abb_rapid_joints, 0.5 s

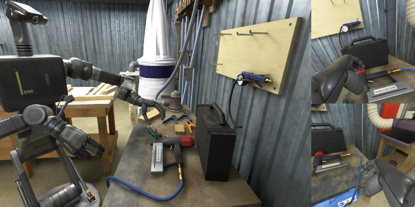R joints 56 26 -60 102 -143 61 -102, 528 25 155, 3 58 -82, 100 0 3, 44, tips 15 17 124, 23 76 125, 7 77 126, -10 40 66, -21 39 60. L joints 44 62 -52 115 9 -69 105, 554 340 170, 56 -12 -82, -66 -65 -36, 53, tips 15 -13 124, 21 -81 125, 4 -81 126, -13 -81 122, -27 -83 109. Torso joints 310. Camera 1043 -242 522, -61 72 -33, 76 64 0
T_ROB_R: MoveAbsJ [56.4,26.5,-60.2,102.4,-142.5,61.2,-102.3], vmax, fine, tool0;
T_ROB_R: g_MoveTo 44.2;
T_ROB_R: Set_thumb [14.9,17.2,124.5];
T_ROB_R: Set_index [23.2,76.4,125.4];
T_ROB_R: Set_middle [6.7,76.6,125.6];
T_ROB_R: Set_ring [-9.7,40.4,66.2];
T_ROB_R: Set_little [-21.0,38.9,59.8];
T_ROB_L: MoveAbsJ [44.3,62.2,-52.0,115.1,8.7,-68.9,104.9], vmax, fine, tool0;
T_ROB_L: g_MoveTo 52.8;
T_ROB_L: Set_thumb [15.2,-13.1,124.2];
T_ROB_L: Set_index [20.5,-80.8,125.3];
T_ROB_L: Set_middle [4.3,-80.8,125.7];
T_ROB_L: Set_ring [-12.8,-81.1,122.1];
T_ROB_L: Set_little [-27.2,-83.1,109.4];
Set_torso [309.9];

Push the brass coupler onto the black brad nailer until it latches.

Stop;
